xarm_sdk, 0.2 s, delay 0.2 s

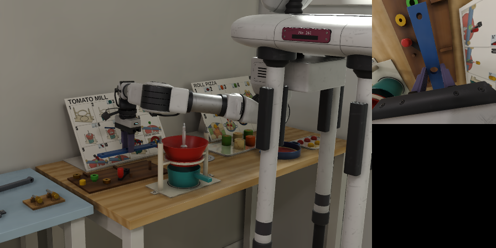R 752 179 101, 1 0 -100, 100 -6 1, 32. Base. Camera -654 1184 622, 71 -66 -24, -68 -74 1
arm.set_servo_cartesian([751.8, 179.1, 100.5, 179.5, 0.0, 86.8])
arm.set_gripper_position(245)
base.move(0.0, 0.0, 0.0)

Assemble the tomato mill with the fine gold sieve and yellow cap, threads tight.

arm.set_servo_cartesian([674.0, 149.9, 166.7, 179.9, -0.1, 87.8])
arm.set_gripper_position(0)
